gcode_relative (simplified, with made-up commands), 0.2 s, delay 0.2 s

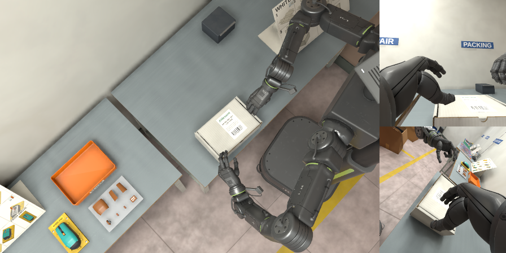R 342 148 164, -4 2 -100, 23 97 1, 50, tips 13 8 105, 18 71 106, 4 71 105, -11 71 102, -23 72 92. L 329 384 167, 53 -77 -36, -70 -15 -70, 50, tips 13 -8 105, 20 -70 105, 5 -70 105, -8 -33 56, -18 -33 50. Base. Camera 234 637 1540, 21 -18 -96, -81 -58 -7

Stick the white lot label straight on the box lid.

T1 G91 G1 X0.4 Y-0.9 Z-0.3 A0.0 B0.0 C0.0 S50.7
